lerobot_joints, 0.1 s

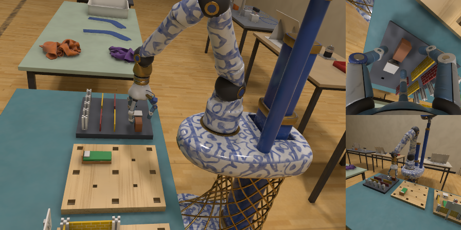R joints -32 24 -53 132 33 37 -46, 378 -86 62, 0 0 -100, 100 0 0, 74, tips 0 -45 147, 39 23 146, -38 22 146. Torso joints 498. Base. Camera 497 920 692, -22 -83 -51, -98 17 15
{"j1.pos": -31.7, "j2.pos": 24.5, "j3.pos": -53.0, "j4.pos": 132.4, "j5.pos": 33.5, "j6.pos": 36.8, "j7.pos": -46.4, "grip.pos": 52, "thumb_x.pos": 0.0, "thumb_y.pos": -45.5, "thumb_z.pos": 146.6, "index_x.pos": 38.5, "index_y.pos": 22.7, "index_z.pos": 146.2, "middle_x.pos": -38.2, "middle_y.pos": 22.2, "middle_z.pos": 146.2, "t1.pos": 497.5, "forward.pos": 0.0, "left.pos": 0.0, "turn_left.pos": 0.0}

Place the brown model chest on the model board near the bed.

{"j1.pos": -31.3, "j2.pos": 25.1, "j3.pos": -52.2, "j4.pos": 132.3, "j5.pos": 34.2, "j6.pos": 36.5, "j7.pos": -46.6, "grip.pos": 49, "thumb_x.pos": 0.0, "thumb_y.pos": -41.5, "thumb_z.pos": 146.6, "index_x.pos": 35.5, "index_y.pos": 20.7, "index_z.pos": 146.2, "middle_x.pos": -35.2, "middle_y.pos": 20.2, "middle_z.pos": 146.2, "t1.pos": 497.5, "forward.pos": 0.1, "left.pos": -0.2, "turn_left.pos": 0.0}
